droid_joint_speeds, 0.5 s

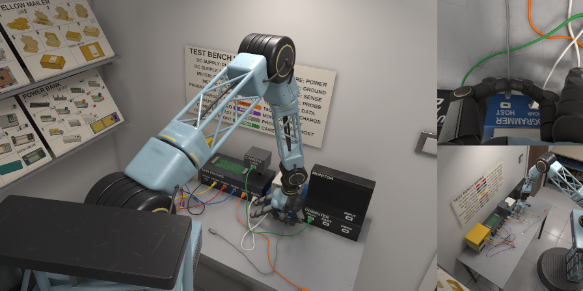R joints 30 60 -5 102 43 14 -148, 623 -358 27, 15 1 -99, 27 96 5, 0, tips 0 -13 158, 30 119 162, 0 6 160, -30 125 156. Torso joints 678. Base. Camera -403 -237 975, 85 12 -52, 15 -99 2

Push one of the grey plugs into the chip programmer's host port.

[0.13, 0.05, 0.12, -0.11, 0.00, 0.05, -0.06, 1.00, 0.000, 0.000, 0.000, 0.000, 0.000, 0.000, 0.000, 0.000, 0.000, 0.000, 0.000, 0.000, 0.000, 0.000, 0.000, 0.000]
